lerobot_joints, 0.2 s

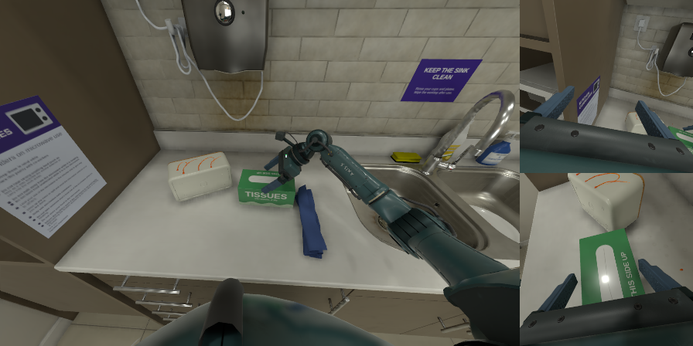R joints 47 30 -37 85 -99 77 -44, 554 -104 96, 16 68 -71, 97 -24 -1, 110. L joints 9 64 60 140 -108 90 21, 344 413 450, 98 6 -17, 4 -99 -10, 110. Torso joints 457. Base. Head -9 40. Camera 113 -13 494, 76 -11 -64, -15 -99 0
{"right_j1.pos": 47.4, "right_j2.pos": 30.2, "right_j3.pos": -36.8, "right_j4.pos": 84.5, "right_j5.pos": -99.3, "right_j6.pos": 77.5, "right_j7.pos": -44.2, "right_grip.pos": 100, "left_j1.pos": 9.5, "left_j2.pos": 63.5, "left_j3.pos": 60.4, "left_j4.pos": 139.9, "left_j5.pos": -107.8, "left_j6.pos": 90.0, "left_j7.pos": 20.7, "left_grip.pos": 100, "t1.pos": 457.0, "forward.pos": 0.0, "left.pos": 0.0, "turn_left.pos": 0.0, "pan.pos": -8.6, "tilt.pos": 40.1}

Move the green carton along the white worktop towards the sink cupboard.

{"right_j1.pos": 46.7, "right_j2.pos": 30.1, "right_j3.pos": -37.0, "right_j4.pos": 84.1, "right_j5.pos": -99.6, "right_j6.pos": 76.7, "right_j7.pos": -44.9, "right_grip.pos": 100, "left_j1.pos": 9.5, "left_j2.pos": 63.5, "left_j3.pos": 60.4, "left_j4.pos": 140.0, "left_j5.pos": -107.8, "left_j6.pos": 90.0, "left_j7.pos": 20.7, "left_grip.pos": 100, "t1.pos": 457.0, "forward.pos": -0.1, "left.pos": 0.0, "turn_left.pos": 0.0, "pan.pos": -8.5, "tilt.pos": 40.0}
